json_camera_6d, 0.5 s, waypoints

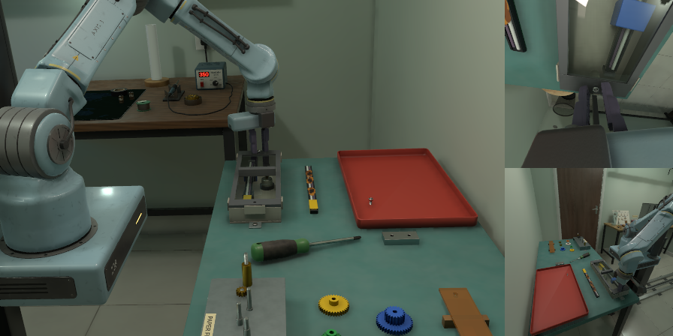R 25 -52 1317, 5 93 37, -94 17 -30, 17. Base. Camera 498, -5 -93 -37
{"arm": {"position": [0.025, -0.052, 1.317], "rotation": [0.343, 0.333, -0.878, -0.938, 0.173, -0.301], "gripper": 0.017}, "base": [0.000, 0.000, 0.000]}

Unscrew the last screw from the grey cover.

{"arm": {"position": [0.022, -0.048, 1.309], "rotation": [-0.741, 0.282, -0.610, -0.670, -0.238, 0.703], "gripper": 0.017}, "base": [0.000, 0.000, 0.000]}
